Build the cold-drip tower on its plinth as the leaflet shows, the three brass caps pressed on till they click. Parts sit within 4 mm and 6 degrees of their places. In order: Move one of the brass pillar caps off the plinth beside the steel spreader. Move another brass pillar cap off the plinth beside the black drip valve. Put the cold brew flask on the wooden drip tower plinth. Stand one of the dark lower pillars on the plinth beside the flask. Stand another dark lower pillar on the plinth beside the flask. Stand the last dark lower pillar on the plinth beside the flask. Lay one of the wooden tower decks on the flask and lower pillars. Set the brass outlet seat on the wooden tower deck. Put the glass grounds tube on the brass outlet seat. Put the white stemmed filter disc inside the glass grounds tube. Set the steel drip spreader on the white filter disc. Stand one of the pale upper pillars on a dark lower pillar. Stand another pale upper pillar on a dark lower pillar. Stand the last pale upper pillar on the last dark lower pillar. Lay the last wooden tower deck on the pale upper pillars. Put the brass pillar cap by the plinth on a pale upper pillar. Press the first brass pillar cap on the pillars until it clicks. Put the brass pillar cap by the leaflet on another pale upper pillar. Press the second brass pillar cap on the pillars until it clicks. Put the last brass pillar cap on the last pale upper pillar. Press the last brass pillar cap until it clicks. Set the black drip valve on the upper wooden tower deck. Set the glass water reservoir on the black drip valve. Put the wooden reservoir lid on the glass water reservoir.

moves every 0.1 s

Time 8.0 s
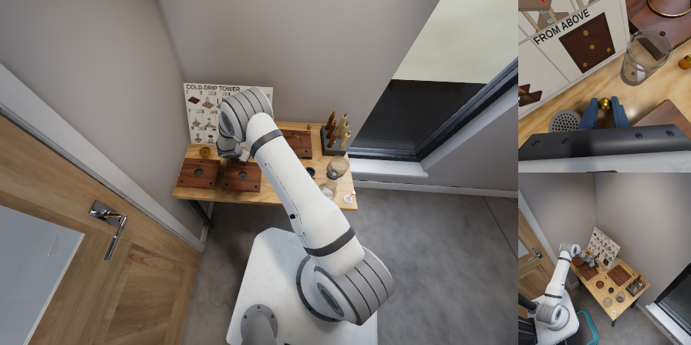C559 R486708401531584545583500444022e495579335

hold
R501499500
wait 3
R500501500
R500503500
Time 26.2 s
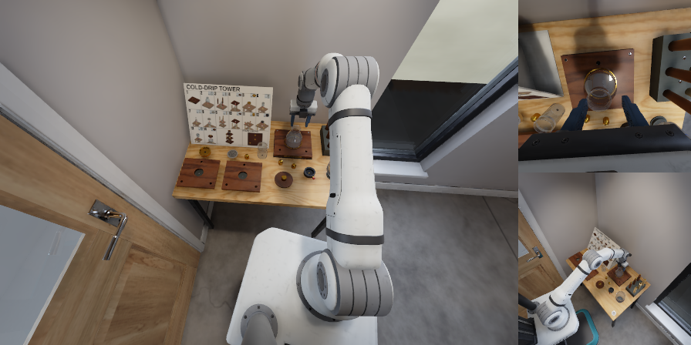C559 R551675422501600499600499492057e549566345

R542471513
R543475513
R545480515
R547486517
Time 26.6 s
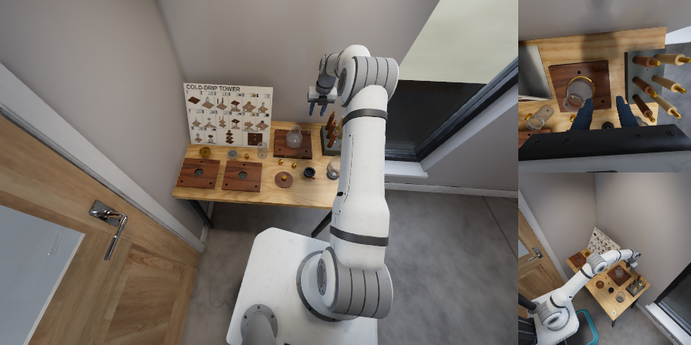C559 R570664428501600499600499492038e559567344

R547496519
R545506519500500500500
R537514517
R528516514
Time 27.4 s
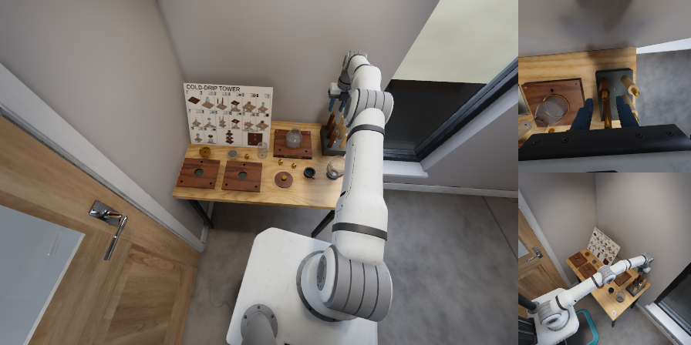C559 R592668438500600499600500492038e571590350

R500510502
R500521502
R500529502
R500529500
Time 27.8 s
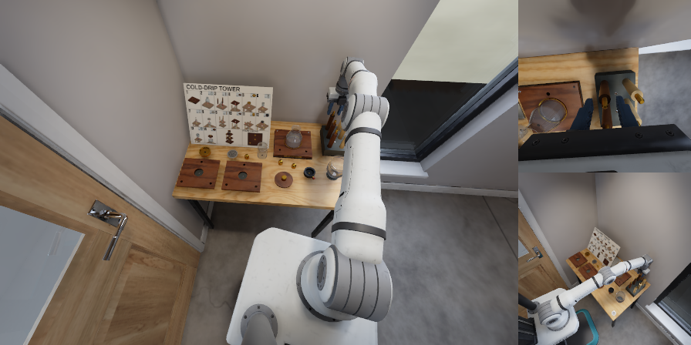C559 R592676439500600499600500492038e571595351

R500524499
R500516500
R500509500
hold
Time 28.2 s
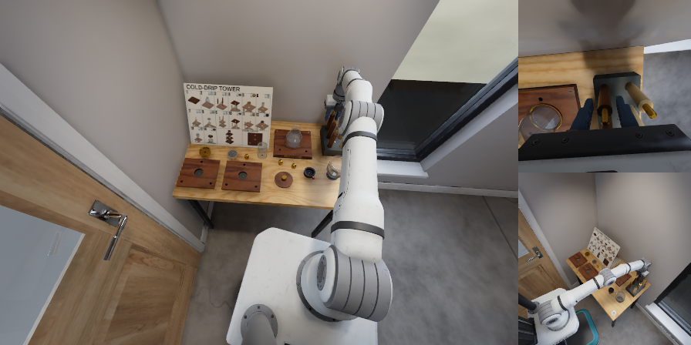C559 R592684439500600499600499492038e571600352

hold
R500499500500500500478
hold
hold
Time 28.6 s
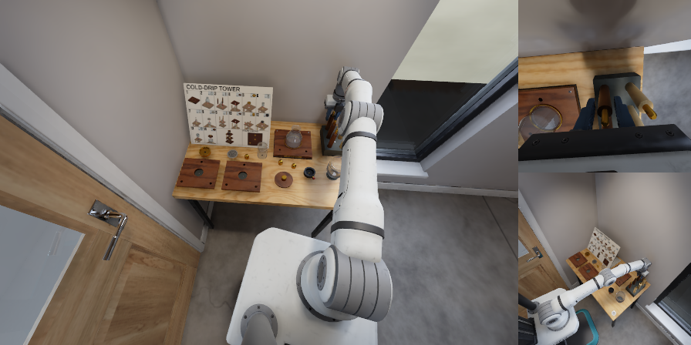C559 R592684439500600499600499492027e571600352

hold
hold
hold
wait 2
R500483499
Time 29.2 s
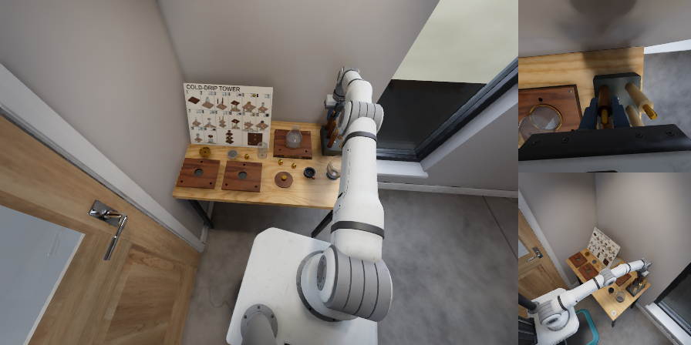C559 R592684439500600499600500492021e571600352

R498465499
R490454499
R479458498
R465472498
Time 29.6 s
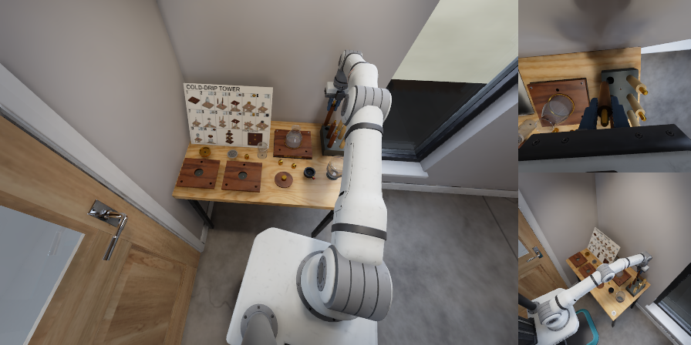C559 R586666438501600499600499492021e568588350

R452488497
R447504497
R447515497500500501500
R450523497
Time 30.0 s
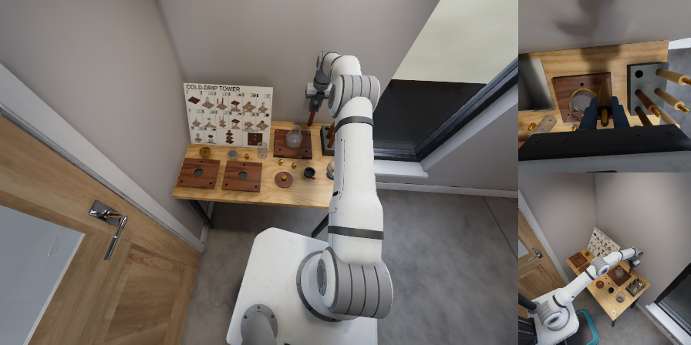C559 R564669437500600499600500492021e557580350

R452525497
R459522497
R468516498
R483508499
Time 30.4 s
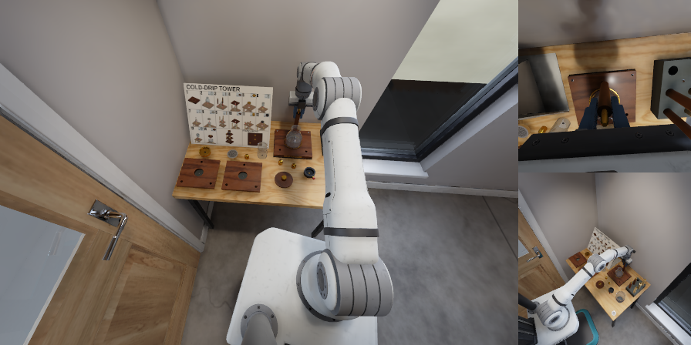C559 R548678436500600499600500492021e548582351

hold
R500499499
hold
R500500500
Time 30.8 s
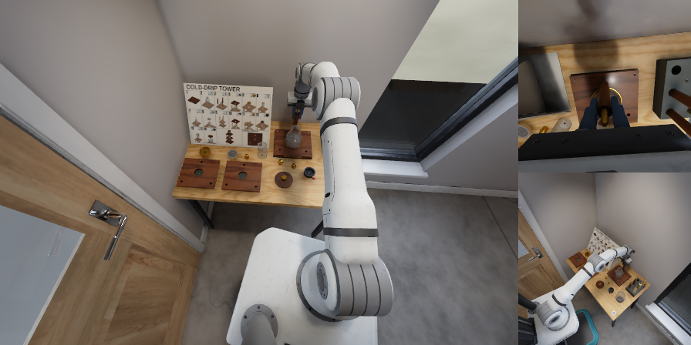C559 R547678436500600499600500492021e547582351

R500502500
R500503499
R500504499
R500504500
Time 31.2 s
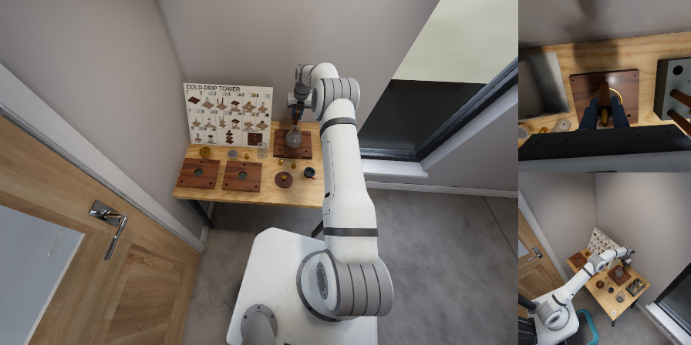C559 R547680436500600499600500492021e547582351

R500505500
R500505500
R500505500
R500504500
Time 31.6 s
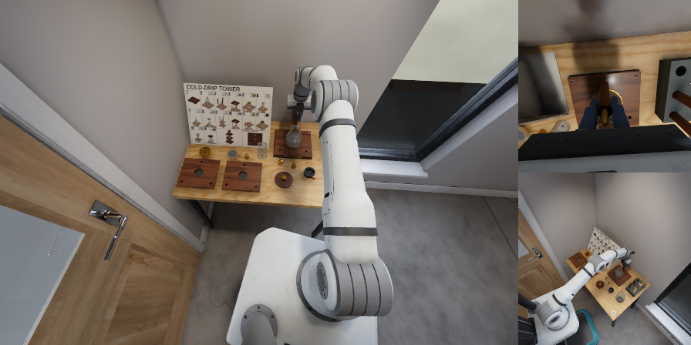C559 R547682436500600499600500492021e547584352

R500504500
R500503499
R500502500
hold
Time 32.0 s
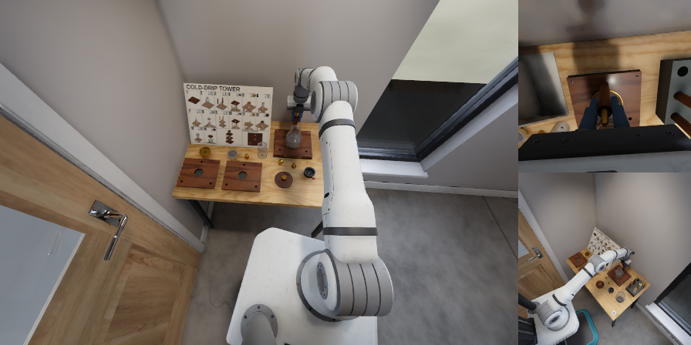C559 R547683436500600499600500492021e547585352

hold
R500501500500500500511
hold
hold
hold
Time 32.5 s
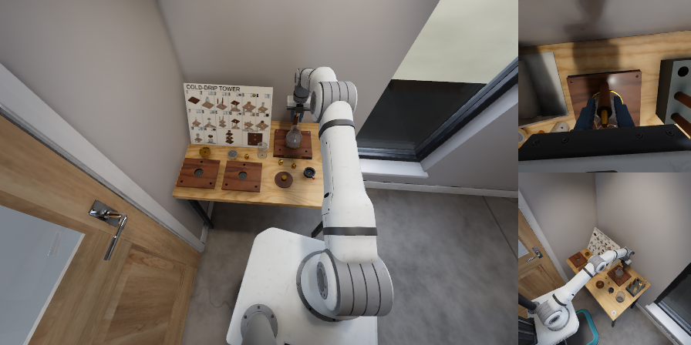C559 R547683436500600499600500492032e547585352

hold
hold
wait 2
R500483499
R501467499
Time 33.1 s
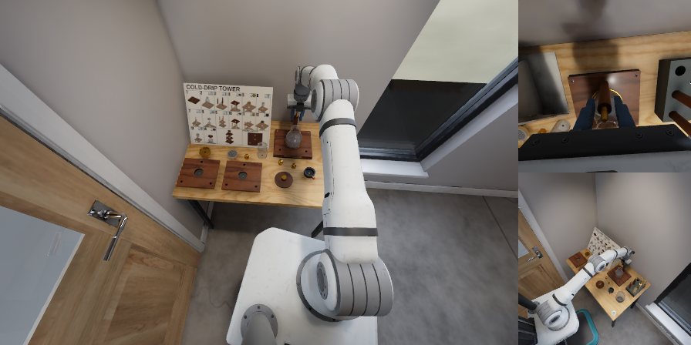C559 R547679436500600499600500492032e547583351

R503455499
R507453497500500500506
R517454495
R527461492
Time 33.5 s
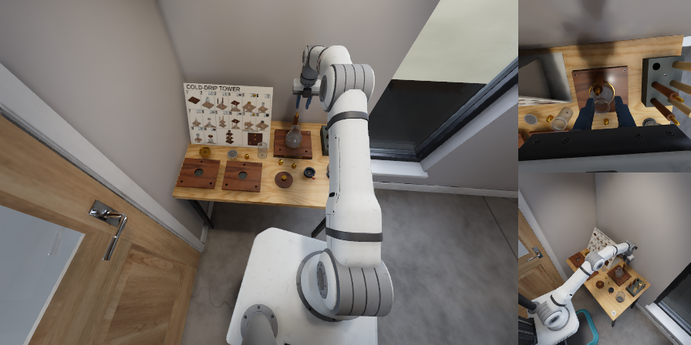C559 R553659434500600499600500492038e549572347

R538476489
R545492487
R548505486
R547513486
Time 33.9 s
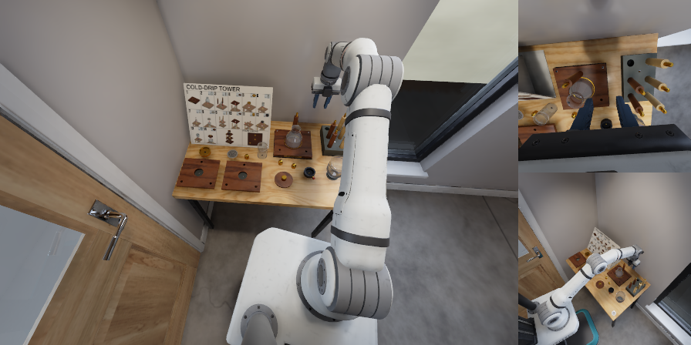C559 R572657429500600499600500492038e558565343

R546519487
R543521488500500499500
R535522490
R526521492
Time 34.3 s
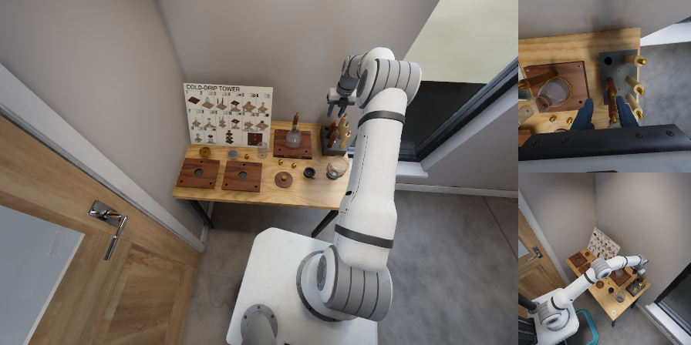C559 R589666424500600499600500492038e568567343

R514513496
hold
hold
hold
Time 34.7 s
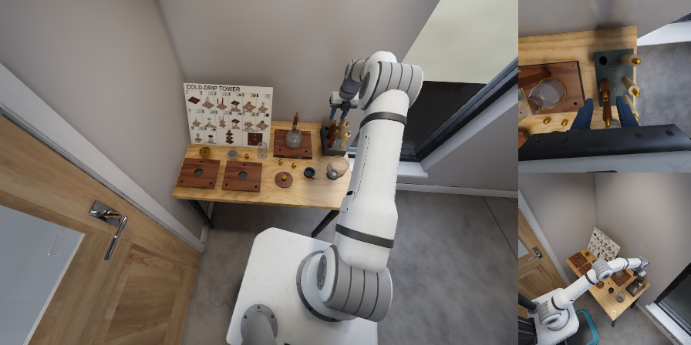C559 R591668423500600499600500492038e570569343

R501510500
R501521501
R500528501
R500529500
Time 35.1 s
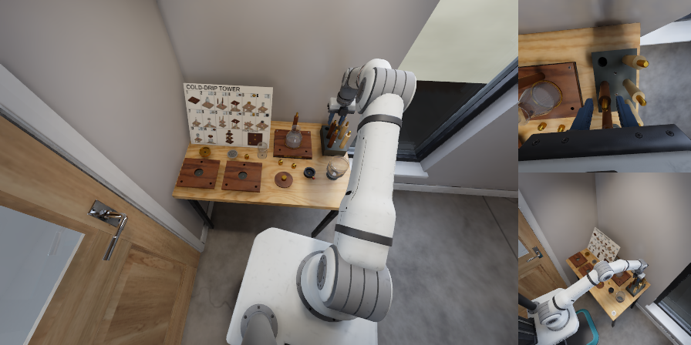C559 R591678424500600499600500492038e570573345

R500524499
R500517499
R500508500
hold
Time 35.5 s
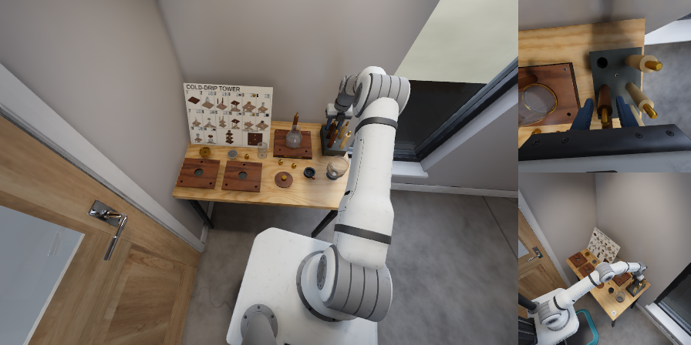C559 R591684424500600499600500492038e571577346

hold
R500499500500500500478
hold
hold
hold
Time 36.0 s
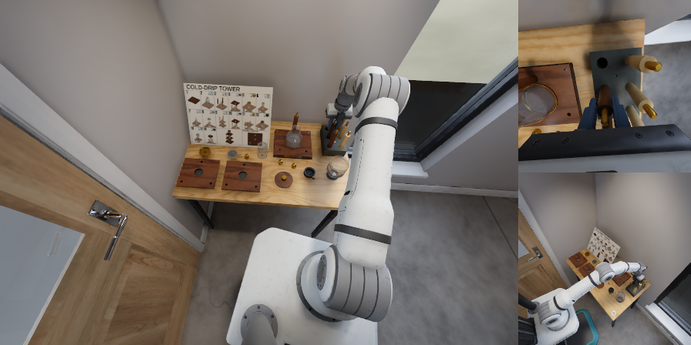C559 R591684424500600499600500492022e571577346

hold
hold
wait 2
R500482499
R499465498
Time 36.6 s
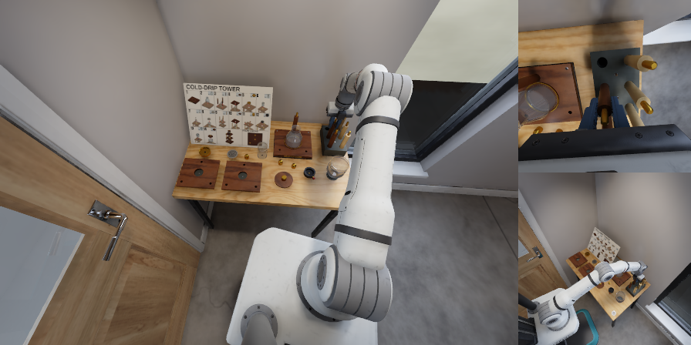C559 R591679423500600499600500492021e571576345

R491455494
R481458488
R468466482
R458476477
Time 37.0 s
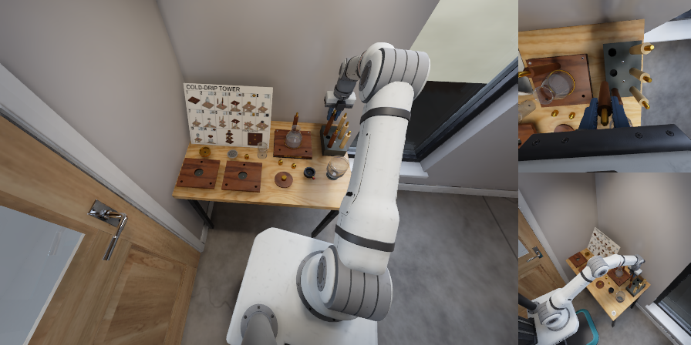C559 R581663418501600500600499492021e565560339

R452486475
R450495475
R450503476
R449509478
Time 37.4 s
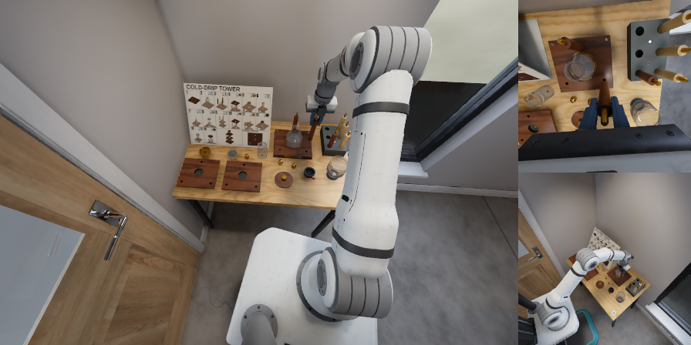C559 R559662407501600500600499492021e554549333

R449515482
R449519487
R451523499
R454525510
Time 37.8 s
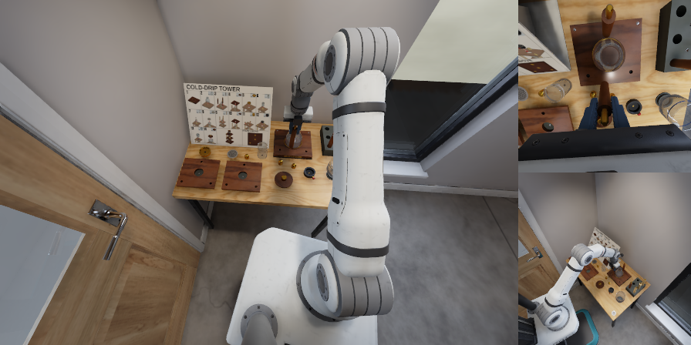C559 R538671404501600499600499492021e543549334

R463523515500500501500
R474519514
R487511509
hold
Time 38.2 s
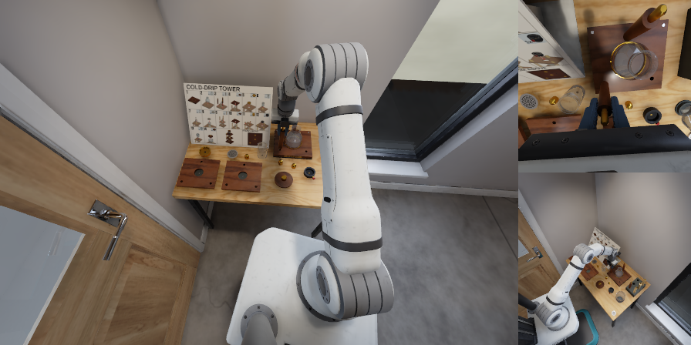C559 R528678409500600499600500492021e537558339

R500499500
hold
R500500500
R500502500
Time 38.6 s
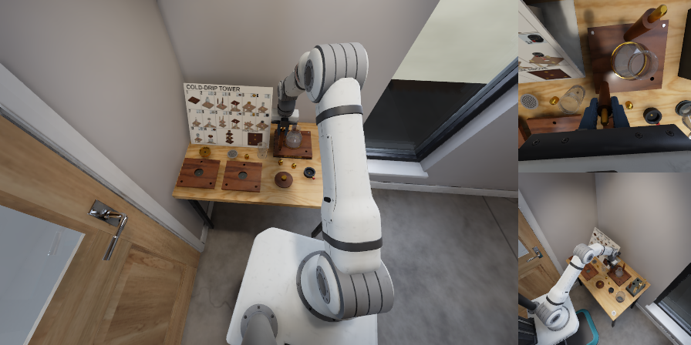C559 R528678409500600499600500492021e537558339

R500504500
R500504500
R500504500
R500504499
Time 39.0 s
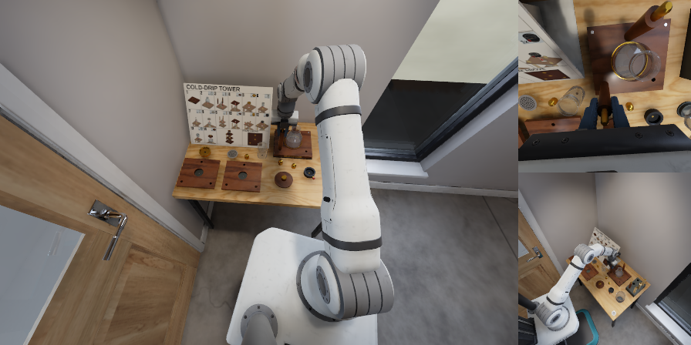C559 R528680409500600499600500492021e537559340

R500505499
R500505500
R500505500
R500504500
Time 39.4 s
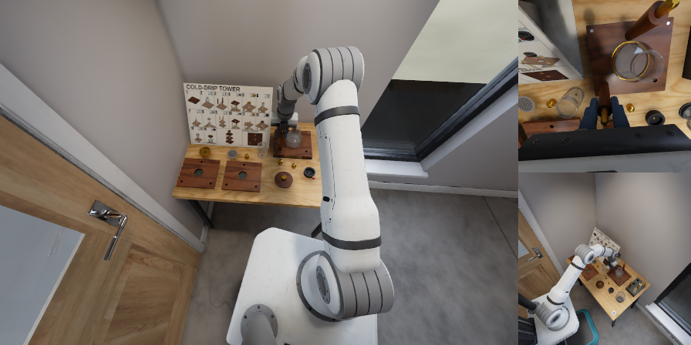C559 R528682409500600499600500492021e536560341

R500504500
hold
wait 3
R500500500500500500511
hold
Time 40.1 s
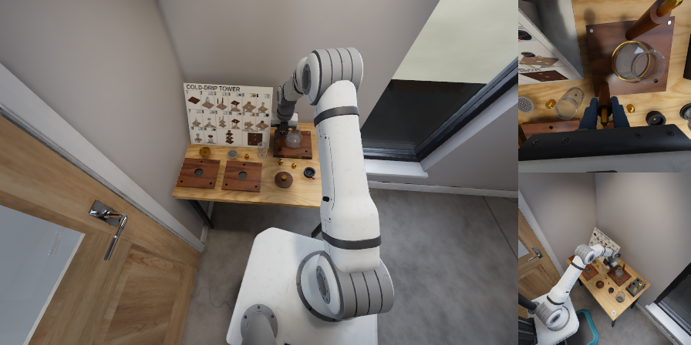C559 R528683409500600499600500492021e536561341

hold
hold
hold
hold
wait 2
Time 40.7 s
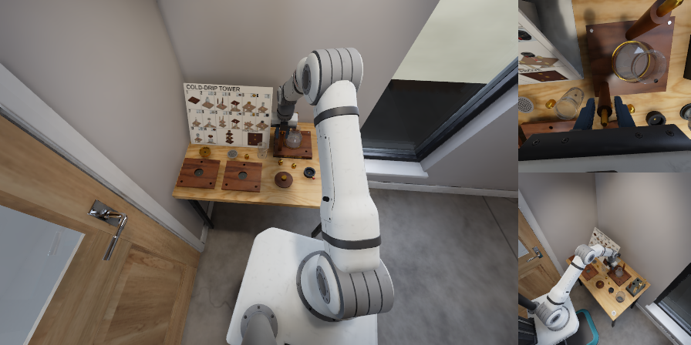C559 R528683409500600499600500492032e536561341

R500483499
R501464499
R504451499
R509449500500500500506
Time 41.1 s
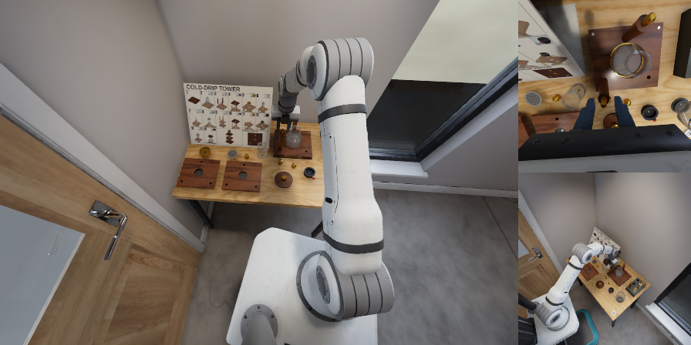C559 R529670409500600499600500492032e537553336

R520452501
R531459501
R542474501
R550489501
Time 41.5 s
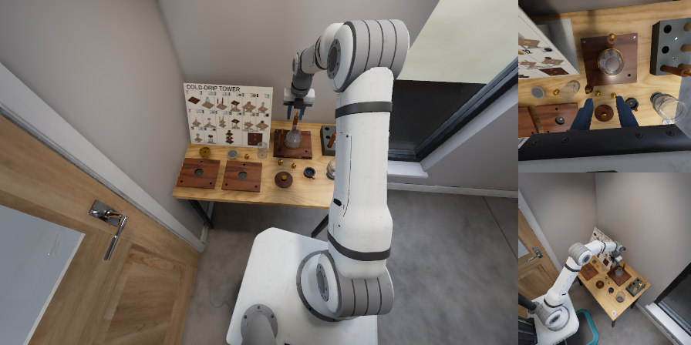C559 R541653409500600500600500492038e544545330

R554501501
R555508500
R553515499
R551518499
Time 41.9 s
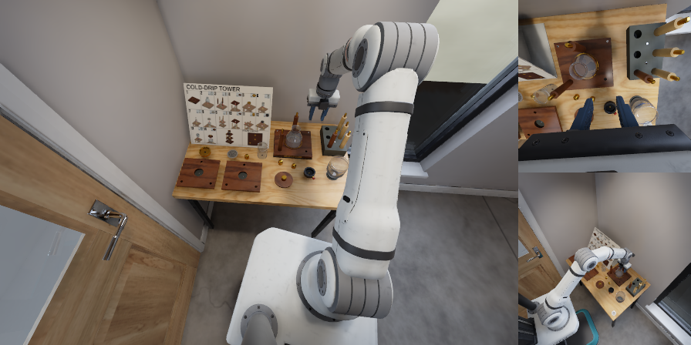C559 R565656409500600499600500492038e556547331

R550522499
R548524499
R542523498
R533519499500500499500
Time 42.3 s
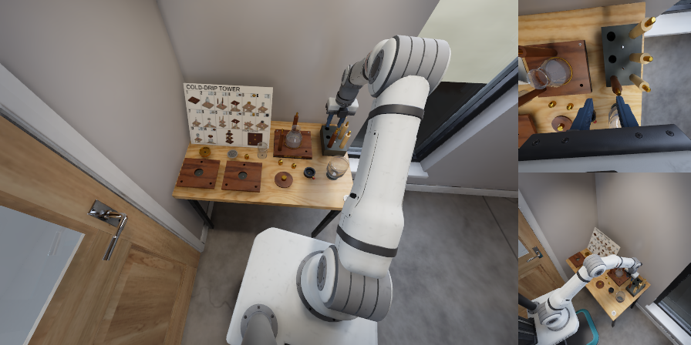C559 R585666409499600499600501492038e567554334

R518511499
hold
R500499500
hold
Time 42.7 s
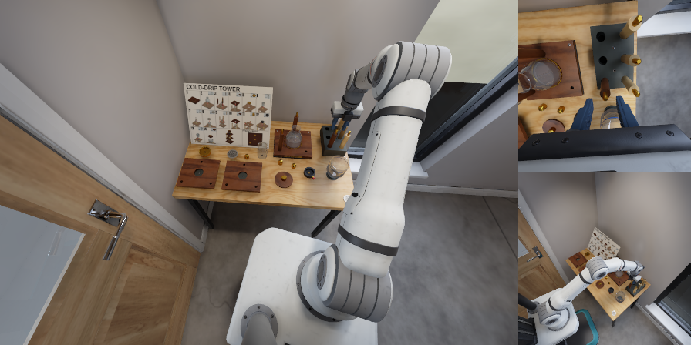C559 R590669408500600499600500492038e569556335

R500501500
R500510500
R501520500
R501527501
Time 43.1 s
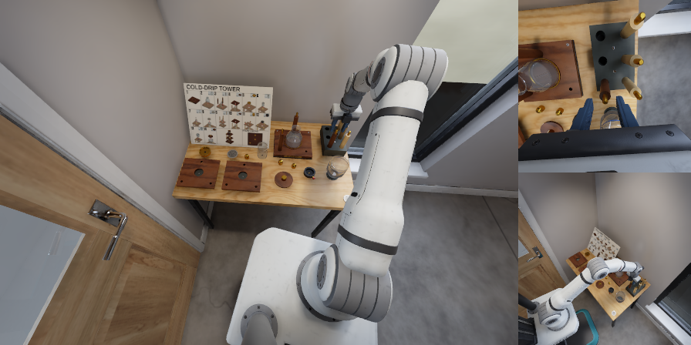C559 R590673409500600499600500492038e570558337

R500529500
R500524499
R500516500
R500508500
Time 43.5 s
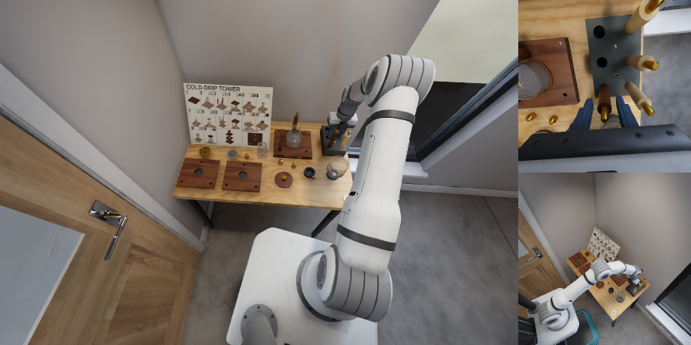C559 R590683409500600499600500492038e571564340

hold
hold
R500500500500500500478
R500500500
hold
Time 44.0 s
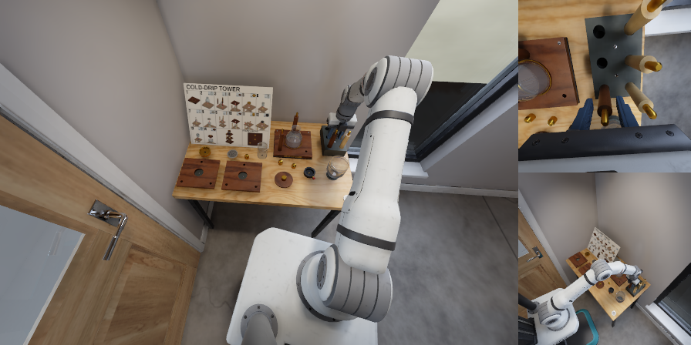C559 R590684409500600499600500492035e571565340

hold
hold
hold
hold
hold
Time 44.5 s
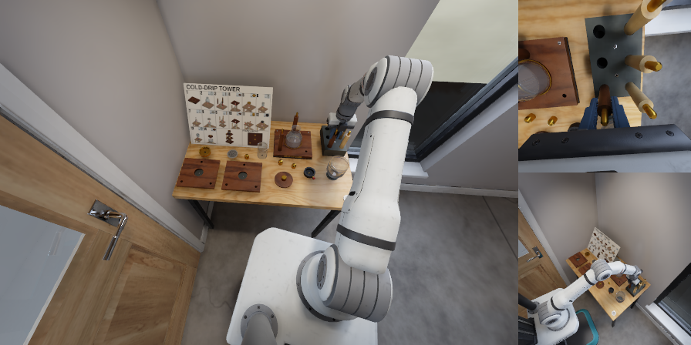C559 R590684409500600499600500492021e571565340

R500484499
R499468499
R493459499
R484461498
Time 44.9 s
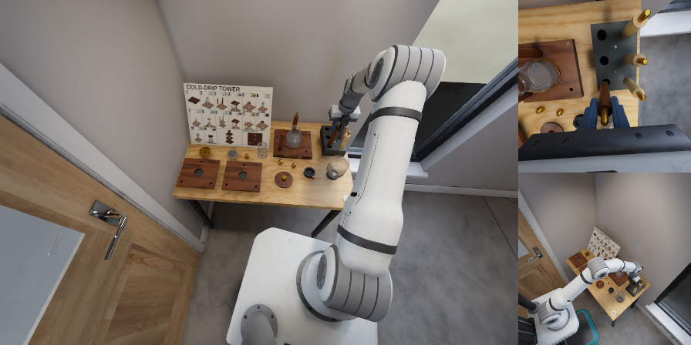C559 R588671408500600499600500492021e569558337

R470474497
R457492495
R453511496
R457522497
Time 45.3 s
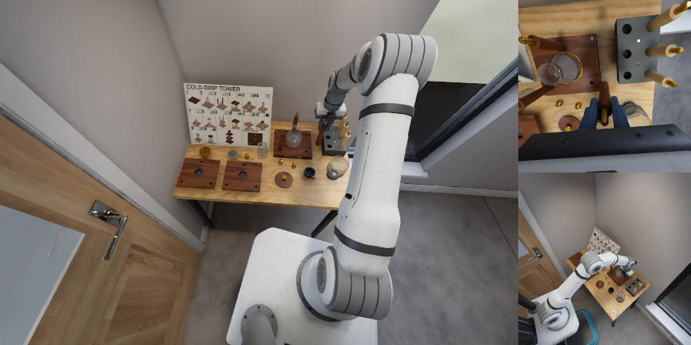C559 R570670407501600499600499492021e560552335

R467526497
R477522498
R488513498
hold
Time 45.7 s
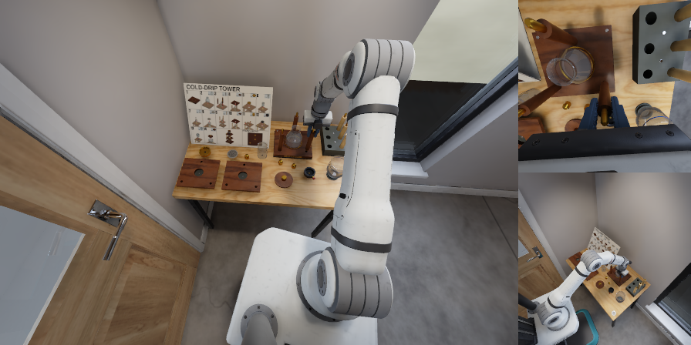C559 R562678406501600499600499492021e555556338

hold
hold
R500500501
R500502501
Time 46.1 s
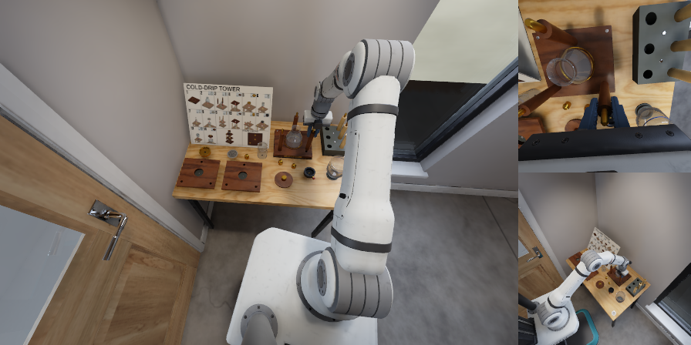C559 R562678406500600499600500492021e555556338

R499504501
R499504501
R500504500
R500505499
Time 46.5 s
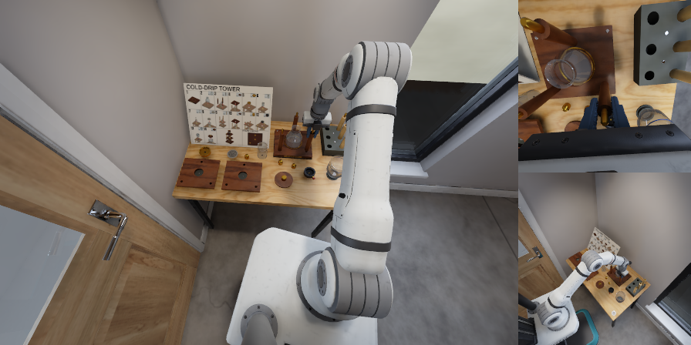C559 R562680406500600499600500492021e555557339

R500505499
R500505500
R500505500
R500504500
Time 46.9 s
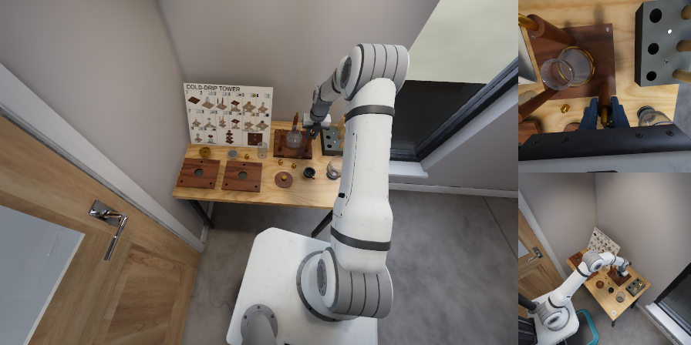C559 R562682406500600499600500492021e555558340

R500503500
R500502500
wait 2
R500500500500500500511
hold
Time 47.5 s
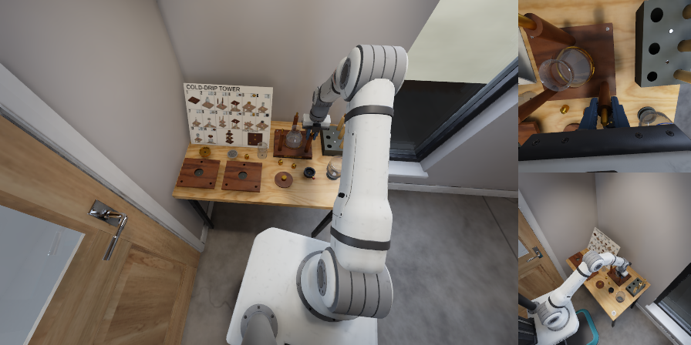C559 R562683406500600499600500492021e555559340

hold
hold
hold
hold
hold
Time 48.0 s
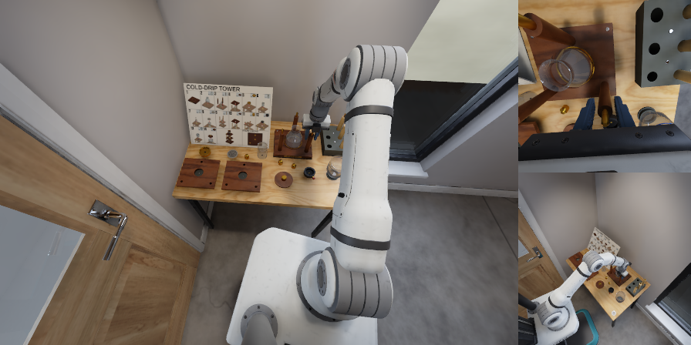C559 R562683406500600499600500492032e555559340

hold
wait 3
R500484499
R498468497
R489462486
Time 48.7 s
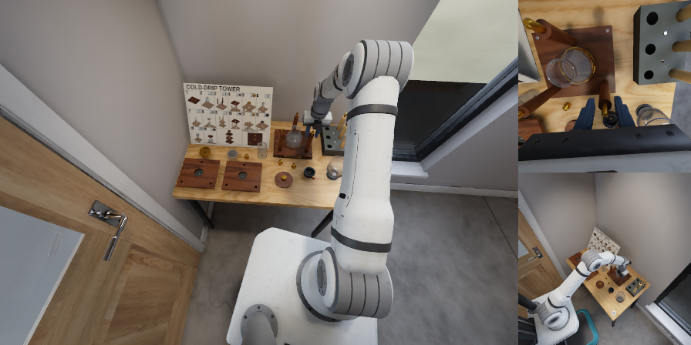C559 R561676406500600499600500492032e555555337

R478468475500500500540
R468481469500500500540
R462494468500500500540
R458508471499500500540
